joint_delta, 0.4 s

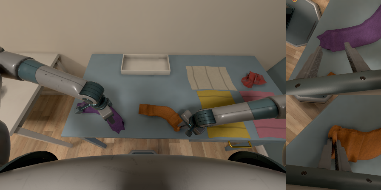R joints 62 56 -120 132 -152 60 -33, 348 -247 840, 15 13 -98, 76 62 20, 9. L joints 85 42 -121 139 59 -71 53, 362 190 959, 0 -1 -100, 78 63 0, 60. Torso joints 874. Base. Head 0 58. Camera 124 -1 1585, 53 0 -85, 0 -100 0

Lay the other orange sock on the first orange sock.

R558487498533628576477495 B500500500 E501500
